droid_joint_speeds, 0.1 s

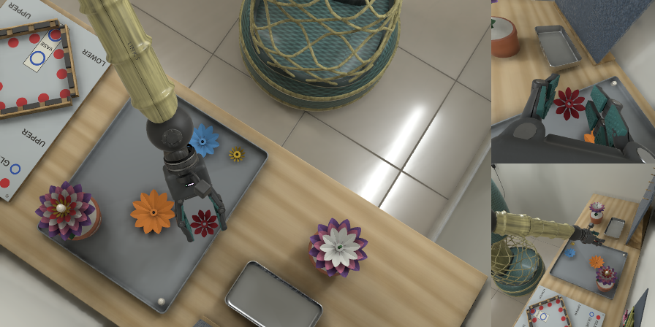R joints 128 25 29 105 -138 -7 -92, 863 -75 108, 57 44 -70, 61 -79 0, 58. Torso joints 564. Camera 985 50 1382, -20 -6 -98, -32 95 0

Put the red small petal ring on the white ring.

[0.17, -0.17, -0.01, 0.04, 0.20, -0.04, 0.12, 0.48, 0.000]
